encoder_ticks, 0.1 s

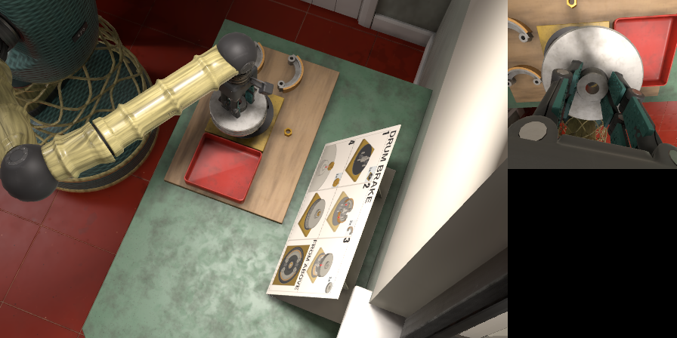R joints 119 28 81 97 -64 -92 -103, 703 0 191, 0 0 -100, -16 -99 0, 37. Torso joints 437. Camera 1115 -611 1766, -17 29 -94, 85 53 1
3401,2364,2971,3152,1318,1003,872,37,437

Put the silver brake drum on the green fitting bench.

3393,2420,2963,3169,1299,996,817,0,438
